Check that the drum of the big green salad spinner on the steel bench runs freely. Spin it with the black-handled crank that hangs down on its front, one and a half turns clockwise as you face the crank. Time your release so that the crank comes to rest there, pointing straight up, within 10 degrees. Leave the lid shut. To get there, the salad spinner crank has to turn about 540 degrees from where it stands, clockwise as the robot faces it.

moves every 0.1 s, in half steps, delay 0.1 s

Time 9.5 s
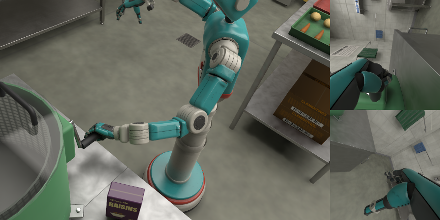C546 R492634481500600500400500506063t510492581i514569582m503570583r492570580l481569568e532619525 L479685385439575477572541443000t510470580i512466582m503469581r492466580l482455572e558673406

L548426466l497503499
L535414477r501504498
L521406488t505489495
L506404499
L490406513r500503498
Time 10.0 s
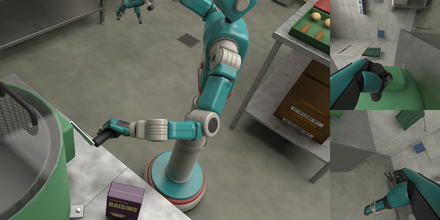C546 R492634480500600500400500506063t510492581i514569582m503570583r492570580l481569568e532619525 L485667380438575477571541443000t511471580i512466582m503469580r493466580l482455572e561665399

L475412526l498503500e461458495
L462422537
L455438543r500502499
L449456547t504487495
L452472544l499503500
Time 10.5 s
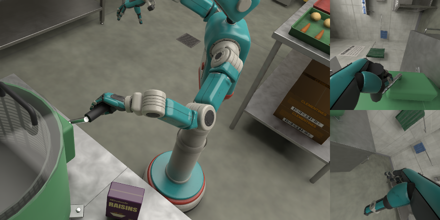C546 R493634480500600500400500506063t510492581i514569582m503570583r492570580l481569568e532619525 L477648386438575477571542443000t510472580i512467582m503469580r492466579l481455572e551655400

L457486540
L469494531
L476500525l499504499
L485502516
hold
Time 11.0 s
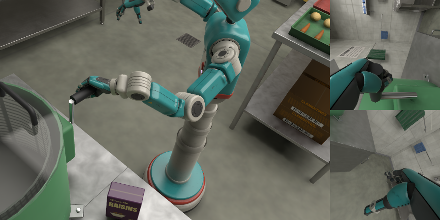C546 R492634480500600500400500507063t510492581i514569582m503570583r492570580l481569568e532619525 L468645393438575478571542443000t510472580i512467582m503469580r492466579l481456572e544653404

L498502506
hold
Ll498503499
hold
Lt503493498i501506498m500501500r500501500l499502500
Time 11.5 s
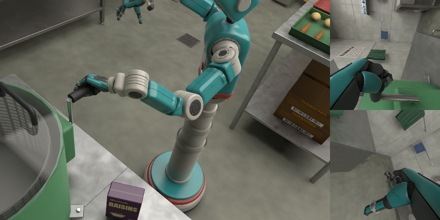C546 R492634480500600500400500506063t510492581i514569582m503570583r492570580l481569568e532619525 L467645394438575477571542443000t510472580i512467582m503469580r492466579l482455572e544652404

L502502504t500499500i500501500m500501500r500501500l500501500
L505500504t500502500i499498500m500498500r500498500l500498500
L505498504t500504500i499497500m500496500r500496500l500497500
L508496503t500510500i499490499m500488501r500491500l500494500
L508496503t500525501i500476499m500476502r500477500l499485499
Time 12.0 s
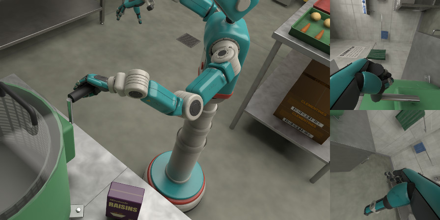C546 R492634480500600500400500506063t510492581i514569582m503570583r492570580l481569568e532619525 L468644394438575477571542444004t510477581i511462582m503465581r492461580l482452572e544653404

L506496502t501528500i501478500r500481500l500488499
Lt500515500i501486500m500486501r500488500l500494499
Lt500503500m500494500r500495500l500499500
Lt500497500i502499500m500497500
hold
Lt500499500
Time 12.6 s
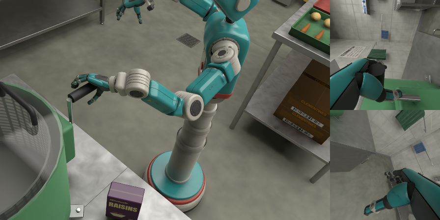C546 R492634480500600500400500506063t510492581i514569582m503570583r492570580l481569568e532619525 L468644394437574477571542444046t510497582i514441582m503442583r492441580l481440572e544653403

hold
hold
L514486508
L528472513
L544458521498500503500
L557448528494500505500
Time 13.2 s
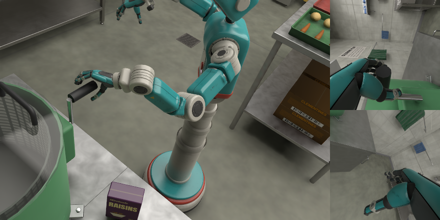C546 R492634480500600500400500506063t510492581i514569582m503570583r492570580l481569568e532619525 L472639396437574476571542443046t510497582i514441582m503442583r492441580l481440572e547652401

L564448541488500509500
L567454551483500512500
L558468549485500514500
L545482539487500510500
L525492524
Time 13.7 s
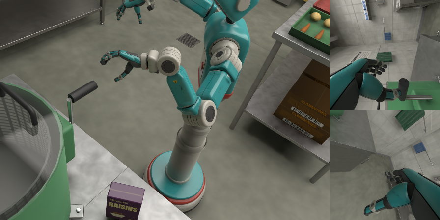C546 R492634480500600500400500506063t510492581i514569582m503570583r492570580l481569568e532619525 L487629406430564467567542439046t510497582i514441582m503442583r492441580l481440572e555653397

hold
hold
L503500502
hold
hold
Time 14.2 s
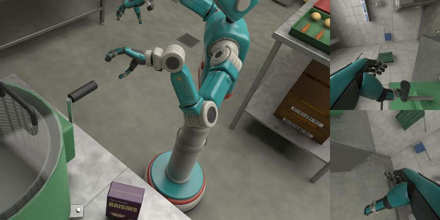C546 R492634480500600500400500506063t510492581i514569582m503570583r492570580l481569568e532619525 L487629407430564467567541438046t510497582i514441582m503442583r492441580l481440572e555653397

hold
hold
hold
hold
hold
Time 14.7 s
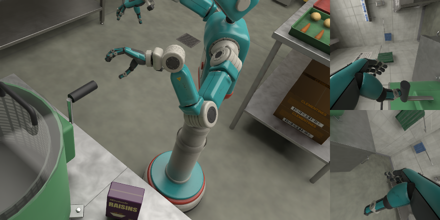C546 R492634480500600500400500506063t510492581i514569582m503570583r492570580l481569568e532619525 L487629407430564467567541438046t510497582i514441582m503442583r492441580l481440572e555653397

done
